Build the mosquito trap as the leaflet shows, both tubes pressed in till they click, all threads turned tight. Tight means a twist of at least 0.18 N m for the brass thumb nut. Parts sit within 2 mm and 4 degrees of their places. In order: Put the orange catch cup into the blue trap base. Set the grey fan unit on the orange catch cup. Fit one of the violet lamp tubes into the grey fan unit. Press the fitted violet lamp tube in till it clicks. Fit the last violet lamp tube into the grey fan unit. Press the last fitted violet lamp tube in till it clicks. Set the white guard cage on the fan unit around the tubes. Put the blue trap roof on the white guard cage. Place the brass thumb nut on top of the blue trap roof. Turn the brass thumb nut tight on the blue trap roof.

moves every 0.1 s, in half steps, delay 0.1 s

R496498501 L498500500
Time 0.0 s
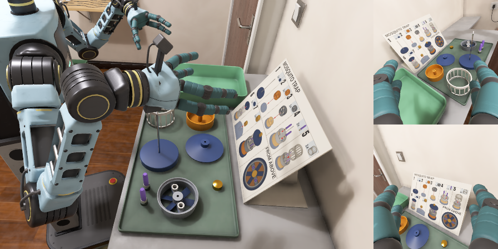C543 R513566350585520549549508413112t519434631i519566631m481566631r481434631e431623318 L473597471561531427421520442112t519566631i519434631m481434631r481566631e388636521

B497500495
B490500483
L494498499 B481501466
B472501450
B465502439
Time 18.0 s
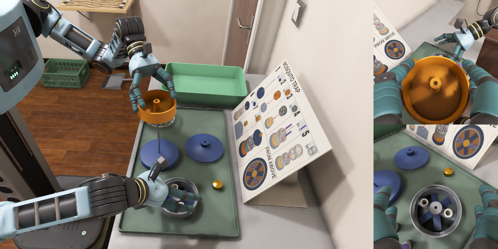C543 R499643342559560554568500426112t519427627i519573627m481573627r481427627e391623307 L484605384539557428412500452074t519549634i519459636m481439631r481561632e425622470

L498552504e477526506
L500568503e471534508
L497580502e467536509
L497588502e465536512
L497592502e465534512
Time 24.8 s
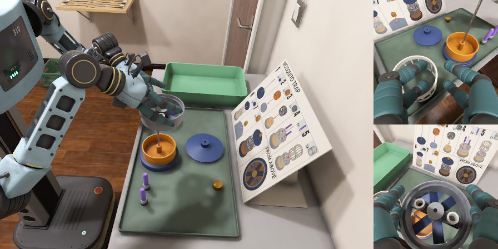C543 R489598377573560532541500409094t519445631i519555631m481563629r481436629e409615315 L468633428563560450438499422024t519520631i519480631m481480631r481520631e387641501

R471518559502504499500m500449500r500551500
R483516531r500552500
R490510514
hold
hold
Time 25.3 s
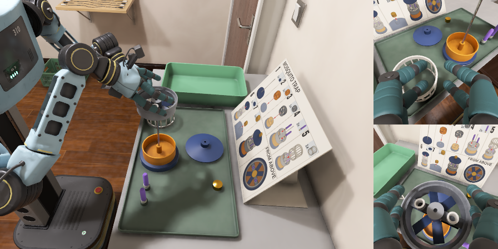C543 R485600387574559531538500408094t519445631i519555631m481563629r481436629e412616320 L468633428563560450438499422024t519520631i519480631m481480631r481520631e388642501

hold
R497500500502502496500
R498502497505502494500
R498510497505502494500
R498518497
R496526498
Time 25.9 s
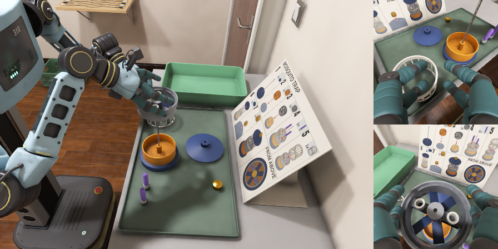C543 R485601386576557531537501407094t519445631i519555631m481563629r481437629e411618319 L468633428563560450438499422024t519520631i519480631m481480631r481520631e387642501

R497534500
R497550500
R497568500
R497584500
R496596501e453536492
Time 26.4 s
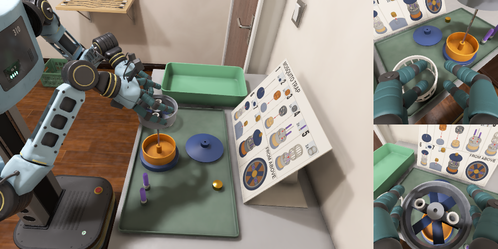C543 R485609386576556532537501407094t519445631i519555631m481563629r481437629e406621317 L468633428563560450438499422024t519520631i519480631m481480631r481520631e387642501

R497600500e449536494
R497602500
R497600500
R497592500
R497572500
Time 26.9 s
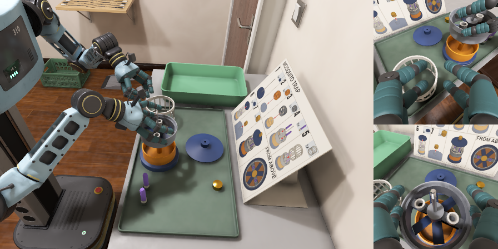C543 R485630386576556532537502407094t519445631i519555631m481563629r481437629e396628316 L468633428563559450438499422024t519520631i519480631m481480631r481520631e387641501

R496552501
R497528500
Rt500493500i500507500m500454504r500546504
Rt500481495i500519495m500468507r500532507
R498500501t500483495m500470507r500530507
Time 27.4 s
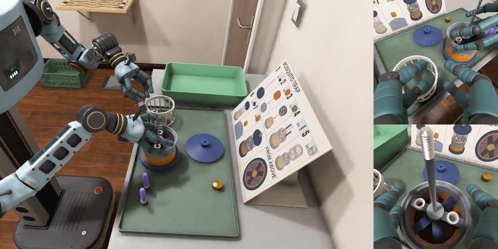C543 R485640386576556532537502407097t519443631i519557631m481563629r481437629e392630316 L468633428563560450438499422024t519520631i519480631m481480631r481520631e387641501

Ri500512496m500473507r500529507
Rm500474506r500527506
Rm500476506r500526506
Rm500478506r500524506
Rm500480505r500522506
Rm500482504r500520505
Rm500483504r500518505
Rm500485503r500517504
Rm500487503r500515504
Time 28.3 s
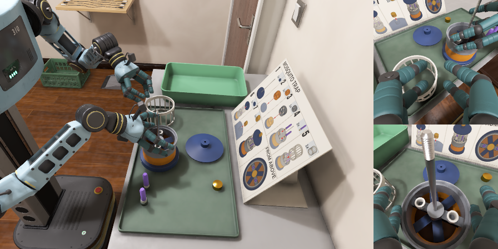C543 R485639386576556532537502407112t519426626i519574627m481565631r481434631e392630316 L468633428563559450438499422024t519520631i519480631m481480631r481520631e387641501

Rm500489503r500513503
Rm500491503r500511503
Rm500493502r500509502
Rm500494501r500508502
Rm500496501r500506502
Rm500497501r500504502
Rm500499500r500503501
Rm500501500r500502500
Rm500502499r500501500
Rm500503499r500499499
Rm500503499r500498499
R497498500m500505498r500497499
Rm500505498r500496499
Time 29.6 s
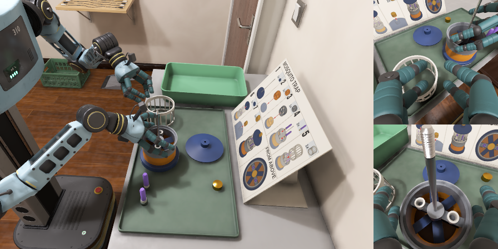C543 R485640386576556532537502407112t519426626i519574627m481570629r481432629e392630316 L468633428563560450438499422024t519520631i519480631m481480631r481520631e387641501

Rr500495498
hold
hold
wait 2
R488490496 L495494486500498500500
R475480488 L491490470
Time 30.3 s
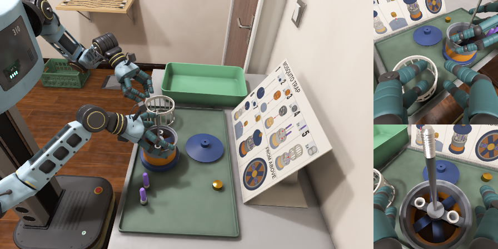C543 R485640386576556532537501407112t519426626i519574627m481574627r481427627e392630316 L468633428563560450438499422024t519520631i519480631m481480631r481520631e387641501

R459466463500502500500 L489486435500494500500
R448458436498504501500 L484484401500492500500e579486467
R446458406498508504500 L484484372500490500500e650426505
R451462385498512504500t500505503i500495503m500493504r500505503 L487490363500488500500e692372517
R459466372497514507500t500511504i500489504m500487504r500511504 L493502368501486502500e692348488
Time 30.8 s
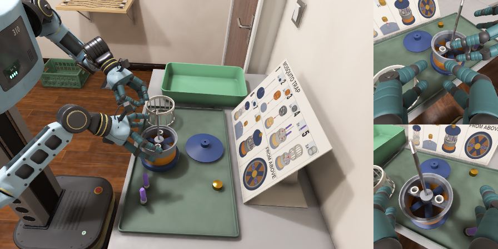C543 R477633375577557529535501406112t519426626i519573627m481574627r481427627e386625307 L465630410565559453442499419025t519520631i519479631m481480631r481520631e399640495

R464470369496516505500t500511504i500489504m500487503r500511504 L498508375501484502500e657362441
R468474378496514505500t500509502i500491502m500489501r500510502 L499510384503486500500e612394412
R472478390496514505500t500515501i500485501m500487500r500514501e433370439 L499508394503490500500e575424401
R476478402496512505500i500486501m500487501r500513501e435404463 L501510397500490500500e550444397
R478478398496512505500t500512500i500487500m500487500r500512500e425478491 L504516390498490501500e533456384
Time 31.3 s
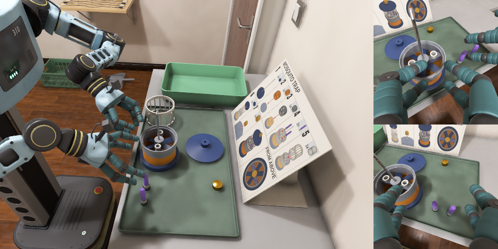C543 R470628350577560521525501403096t519444631i519557631m481555631r481443631e370603291 L464631385569560460450501413025t519520631i519479631m481480631r481520631e428616484

R477478387496512505500t500512500i500488500m500488500r500512500e416536512 L509526381498488501500e518462373
R474478372496514505500t500512500i500488500m500489500r500511500 L516538379501488502500e507464371
R470478370496514505500t500512500i500488500m500488500r500512500 L521546390501490502500e500458381
R469480397t500512500i500488500m500488500r500512500 L521546422500492500500e497462412
R475484430t500512500i500488500m500488500r500512500 L520538455e498466445
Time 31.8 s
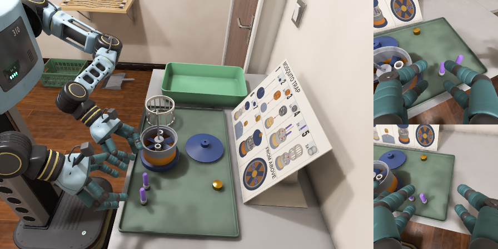C543 R465624327576564514517501401061t519463631i519539631m481538631r481460631e355606292 L467638362572561467457501410025t519520631i519479631m481480631r481520631e432607459

R485490464498504501500t500512500i500488500m500488500r500512500 L513524481e500478473
R492494486t500511500i500488500m500488500r500512500
Rt500505500i500490500m500495500r500511500 L500504500498500501500
Rt500504500i500495500m500495500r500506500 L498500501
Rr500502500
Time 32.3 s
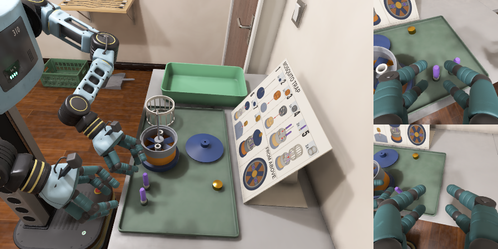C543 R462622320576564512515500401030t519477631i519523631m481524631r481476631e350609295 L469643358573561467459500409025t519520631i519479631m481480631r481520631e432603452

Rt500507498i500492497m500490497r500508497
Rt500501500i500498500m500498500r500502500
hold
R498498504
hold
hold
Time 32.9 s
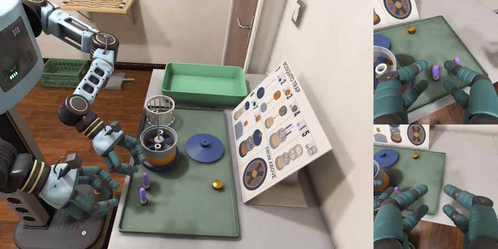C543 R462622320576564511515500401024t519480631i519521631m481520631r481479631e350609295 L469643358572561467459500409025t519520631i519479631m481480631r481520631e432603452

hold
L501504502
L504512499e501490494
L510526498e501486487
L515538494e500482483
L514546495e498486480
L509546496e495496482
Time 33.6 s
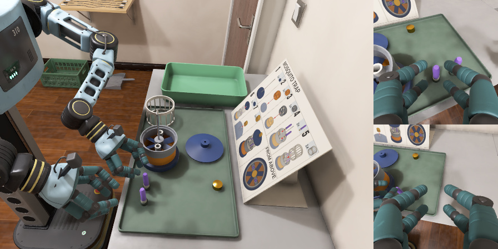C543 R462622320576564511515500401025t519480631i519521631m481520631r481479631e350609295 L471646357572561467459500409025t519520631i519479631m481480631r481520631e432601451

L504540499
L501530502t500494500i500506500m500506500r500494500
L500520503t500499499i500503499m500503499r500497499
Lt500496499i500508498m500507498r500493498
Lt500496500i500505500m500505500r500495500
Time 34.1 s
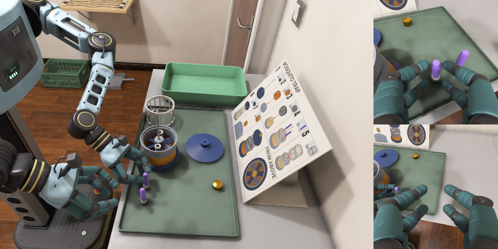C543 R462622320576564511515500401025t519480631i519521631m481520631r481479631e350609295 L473654356572561467459500409018t519517631i519482631m481483631r481517631e431601449

Lt500497501m500503501
L497500502t500497501i500503501m500503501r500497501
Lt500499500i500501500m500499500r500501500
Lt500497498i500506497m500504498r500496498
Lt500496498i500507497m500505498r500495498
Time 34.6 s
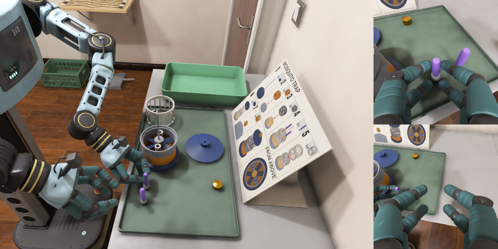C543 R462622320576564511515500401025t519480631i519521631m481520631r481479631e350609295 L472655356572561467459500409013t519515631i519486631m481487631r481513631e431602449

L498492501t500495498i500507497m500506498r500494498
L498480501
L496458505
L489436512500502500500
L480416527500506500500
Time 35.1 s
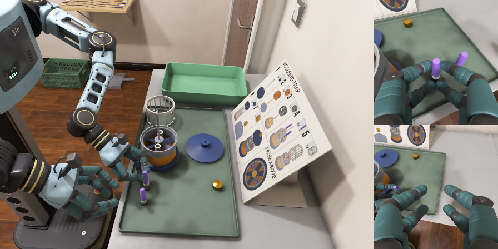C543 R462623320576564512515500401025t519480631i519521631m481520631r481479631e350609295 L472651357572561467459500409011t519514631i519487631m481492629r481507629e431601449

L466404546500512500500
L459400568500518500500
L459404588500522500500
L469414602500522500500
L483428615500522500500
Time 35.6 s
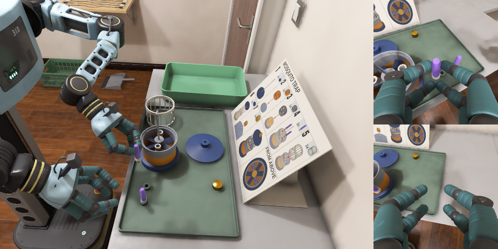C543 R462622320576564512515500401025t519480631i519521631m481520631r481479631e350609295 L466633368569561460450500414011t519514631i519487631m481492629r481507629e437592463

L507446622500522500500
L531466625500522500500
L556490615500522500500
L574512595500518500500
L574528568500514500500
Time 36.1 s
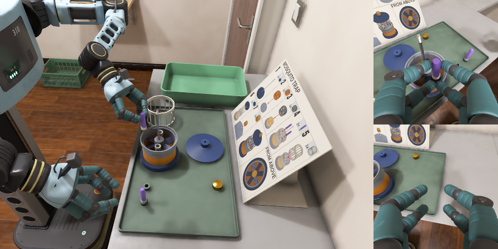C543 R462622320576564512515500401025t519480631i519521631m481520631r481479631e350609295 L471625391561561450437500423011t519514631i519487631m481492629r481507629e436585492

L561532538
L539526517500504500500
hold
L507506503
hold
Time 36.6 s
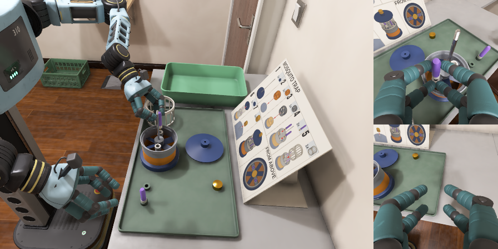C543 R462623320576564511515500401025t519480631i519521631m481520631r481479631e350609295 L481630396559561447433500426011t519514631i519487631m481492629r481507629e433587500

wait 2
L496500501
L496502501502500499500
L496508501
L497512500
L497518500
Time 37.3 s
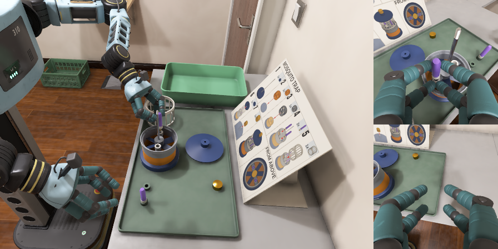C543 R462622320576564511515500401025t519480631i519521631m481520631r481479631e350609295 L481631396559561447433500426011t519514631i519487631m481492629r481507629e433587500

L498520501
L497520502
L498518504
hold
Lt500497499i500505498
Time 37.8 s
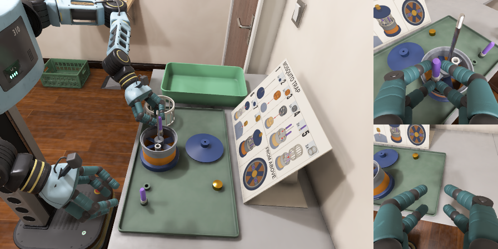C543 R462622320576564511515500401025t519480631i519521631m481520631r481479631e350609295 L481634396559561447433501426011t519514631i519487631m481492629r481507629e433589499

Lt500499500i500502500
L498498501t500501500i500499500m500499500r500501500
Lt500503500i500497500m500496500r500504500
Lt500504500i500496500m500495500r500505500
hold
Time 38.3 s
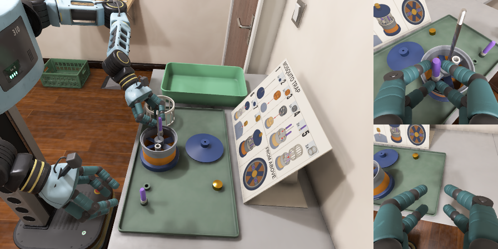C543 R462622320576564511515500401025t519480631i519521631m481520631r481479631e350609295 L481635396559561447433501426014t519515631i519485631m481491629r481508629e433590499

Li500497500m500494501r500506501
Lm500494501r500506501
Lm500495502r500506502
Lm500496501
L498490501
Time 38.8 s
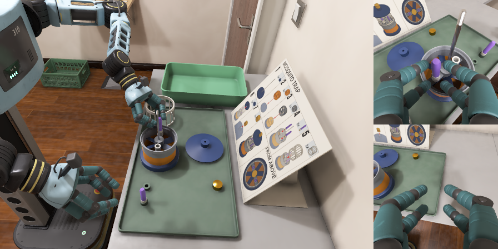C543 R462622320576564511515500401025t519480631i519521631m481520631r481479631e350609295 L481635396559561447433501426021t519519631i519482631m481484630r481516630e433590499

L497476502e503478500
L496464501r500501500e503474500
L494462499
L489468491
L480480482
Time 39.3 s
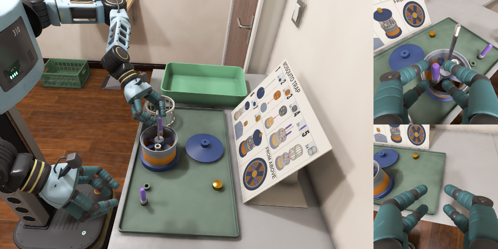C543 R462622320576564511515500401025t519480631i519521631m481520631r481479631e350609295 L481631396559561447433501426021t519519631i519481631m481481631r481518631e433586500

L479492481
L484502487
L491512494
L496522498
L498528501
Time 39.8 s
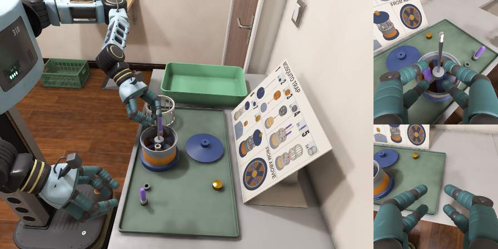C543 R462623320576564511515500401025t519480631i519521631m481520631r481479631e350609295 L478629393559561447433501426021t519519631i519481631m481481631r481519631e434586497

L498534501
L498538501i500498501
hold
L500536503
L500536503501500509500
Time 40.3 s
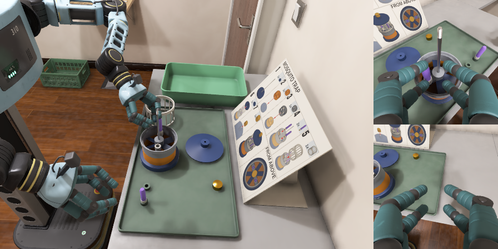C543 R462622320576564511515500401025t519480631i519521631m481520631r481479631e350609295 L478631393561558447433503426022t519519631i519481630m481481631r481519631e434589497

Li500500502
L500534503
R505502504 L500532503i500500503
R506510515 L500520503
R507520531 L500502503i500500503
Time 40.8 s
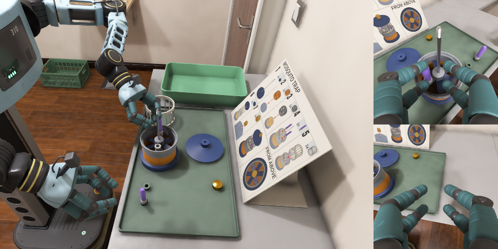C543 R462622321576564511515500401025t519480631i519521631m481520631r481479631e350609295 L478631393562557446433504426022t519519631i519481630m481481631r481519631e434589497

R511540558 L501474509i500500503
R513560581500498500500 L501446519
R516574596 L498430550499496506500e485450545
R515578595 L488436584500494503500i500500499
R514570573500496500500 L484460614500490503500i500500498
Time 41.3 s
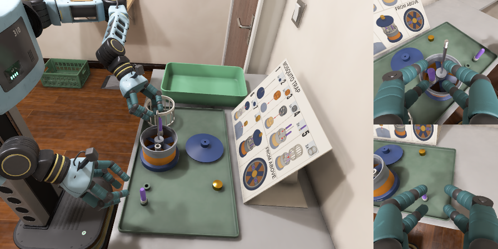C543 R465633333576564512515500401025t519480631i519521631m481520631r481479631e355607293 L478623397560561448434501425022t519519631i519481633m481481631r481519631e433584500

R514556548 L486486630500490503500t500506500i500495498m500494500r500506500
R510536525 L489508637501488502500t500518500i500483499m500482500r500517500
R505518511 L493524637500488500500t500528500i500472499m500471500r500528500
L496540627500490500500t500535500i500464500m500464500r500536500e415508584
L500554612501490502500t500533498i500465498m500466498r500535498e425514564
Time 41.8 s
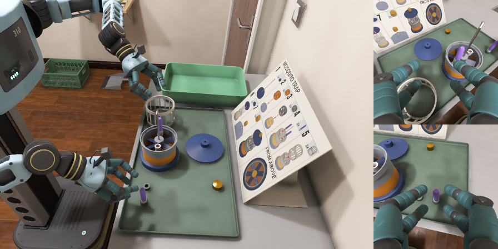C543 R468642341575564513517500401025t519480631i519521631m481520631r481479631e363606291 L477622422563561452439500421061t519540631i519463632m481462631r481537632e421582520

L506554579t500522498i500473497m500474497r500527497e452512539
L511548544t500513498
L510532518i500493498
hold
Lm500499500
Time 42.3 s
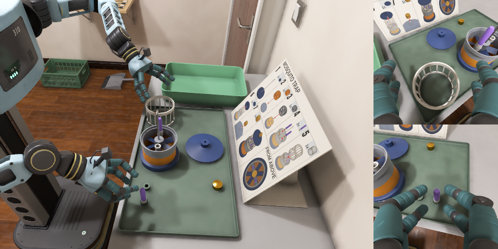C543 R468642341575564513517500401025t519480631i519521631m481520631r481479631e363606291 L479631435564562454442500419112t519570629i519431629m481431629r481569629e411584528

hold
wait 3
R498500497
L497500500
hold
hold
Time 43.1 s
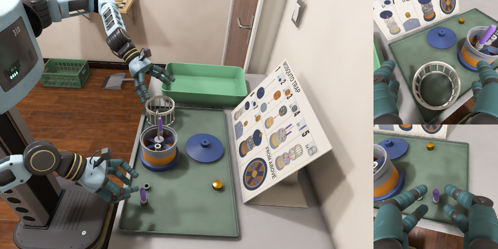C543 R468642341575564513517500401025t519480631i519521631m481520631r481479631e363606291 L479632435564562454442500419112t519570629i519431629m481431629r481569629e412585528

hold
R501506502
R506514501
R511528502
R517540503
R515548504
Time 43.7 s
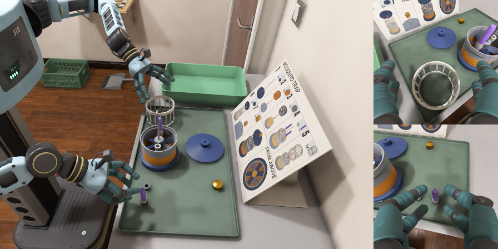C543 R469644341575564513517500401025t519480631i519521631m481520631r481479631e363607292 L479632435564562454442500419112t519570629i519431629m481431629r481569629e412585528

R511548505
R504542502
R501532502t500505500i500494500m500495500r500506500
R498520501i500489500r500511500
Rt500505500i500495500m500495500r500506500
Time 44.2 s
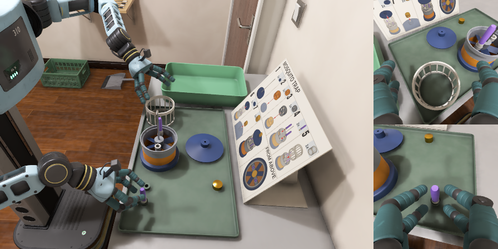C543 R472653341575564513517500401023t519481631i519520631m481520631r481480631e364614295 L479632435564562454442500419112t519570629i519431629m481431629r481569629e412585528

R497504500t500505500i500495500m500495500r500506500
Rt500501500i500499500m500495500
Rt500501499i500497499m500499499r500502499
Rt500504498i500492497m500495498r500506497
hold
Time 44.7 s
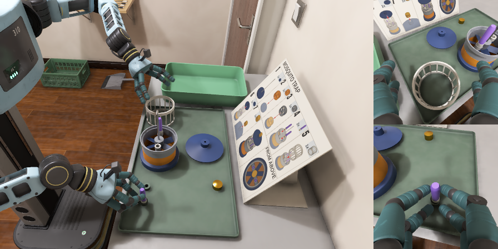C543 R472655341575564513517500401013t519485631i519514632m481513631r481489631e364615295 L479632435564562454442500419112t519570629i519431629m481431629r481569629e412585528

Rr500505498
R498492501
R498482501
R500464503
R499444506500498500500
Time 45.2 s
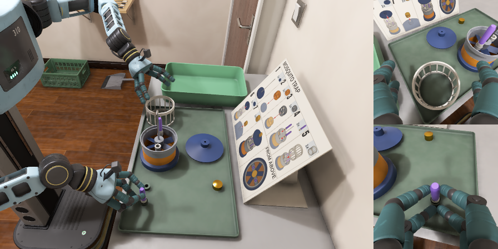C543 R472654341575564513517500401011t519486631i519513631m481509629r481494629e364614295 L479632435564562454442500419112t519570629i519431629m481431629r481569629e412585528

R499426520500490500500
R501412540500478500500
R505408563502468499500
R507412580502462499500
R511424595502460499500
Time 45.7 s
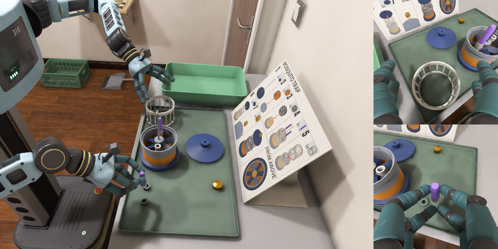C543 R472640347574564520526500403011t519486631i519513631m481509629r481494629e369608292 L479632435564562454442500418112t519570629i519431629m481431629r481569629e412585528

R514436607500460500500
R519454611500462500500
R527474608500466500500
R528494593502472499500
R524508566
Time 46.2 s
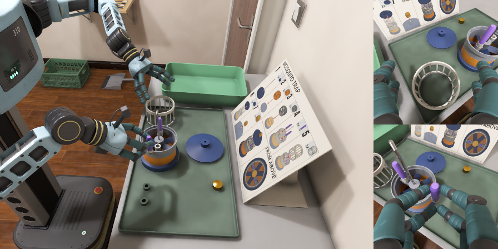C543 R476628367566565538549500413011t519486631i519513631m481509629r481494629e384615299 L479632435564562454442500418112t519570629i519431629m481431629r481569629e412585528

R518512539500490497500
L497498500
R502504506500498500500
hold
hold
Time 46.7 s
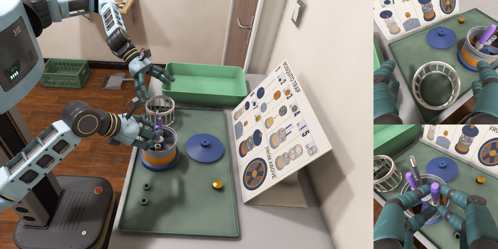C543 R480630376563564543557500418011t519486631i519513631m481509629r481494629e391619304 L479632435564562454442500419112t519570629i519431629m481431629r481569629e412585528

hold
R499500498
R498502497
R498508497
R497512500
R497518500
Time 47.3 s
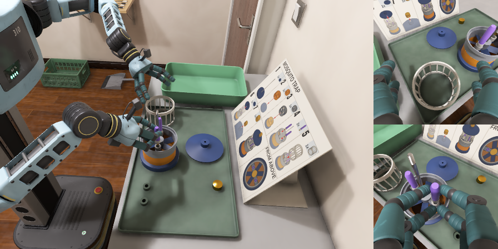C543 R480631376563564544557500418011t519486631i519513631m481509629r481494629e391619304 L479632435564562454442500419112t519570629i519431629m481431629r481569629e412585528

R497520500
R497520500
R497518500
hold
Rt500503499i500495498
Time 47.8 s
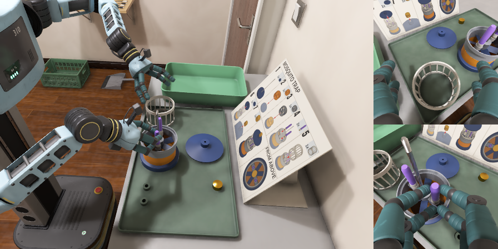C543 R480635376563564544557500418011t519486631i519513631m481509629r481494629e389620304 L479632435564562454442500419112t519570629i519431629m481431629r481569629e412585528

Rt500501500i500498499
Rt500499500i500501500m500501500r500499500
Rt500497500i500503500m500504500r500496500
R500498500t500495500i500505500m500505500r500495500
Ri500504500
Rt500499500i500503500m500505501r500493501
Ri500502500m500505501r500493502
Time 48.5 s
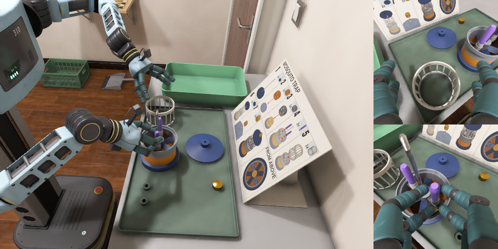C543 R480635376563564544557500418020t519481631i519517631m481513629r481490629e389620304 L479632435564562454442500419112t519570629i519431629m481431629r481569629e412585528

Rr500493502
R497490500t500499500m500503501
R497474500t500499500r500497501
R499462498
R499460496
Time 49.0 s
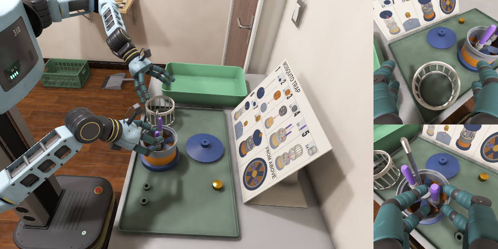C543 R480634376563564544557500418022t519481631i519519631m481518631r481482631e389620304 L479632435564562454442500419112t519570629i519431629m481431629r481569629e412585528

R505468489r500499500
R512480479
R514492475
R509502481
R503512490
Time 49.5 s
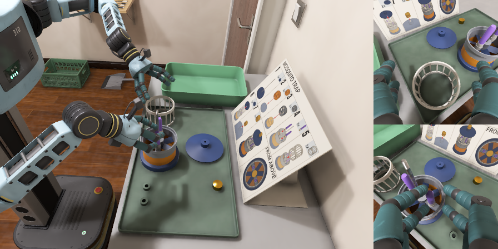C543 R482628373563564544557500418022t519481631i519519631m481518631r481481631e391617303 L479632435564562454442500419112t519570629i519431629m481431629r481569629e412585528

R500522497
R500528500
R498536501
R500538500
R503536500497500502500
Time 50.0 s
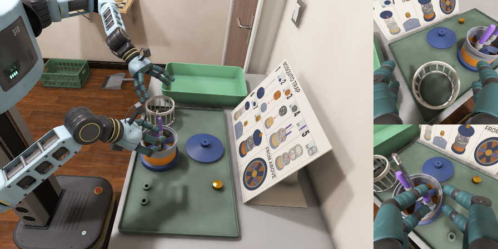C543 R482630372564563544557500418021t520482630i519519631m481518631r481481631e389618303 L479632435564562454442500419112t519570629i519431629m481431629r481569629e412585528

R504532499t498498502
Rt497497503
Rt496496503
hold
R506528498t495495503 L506502498
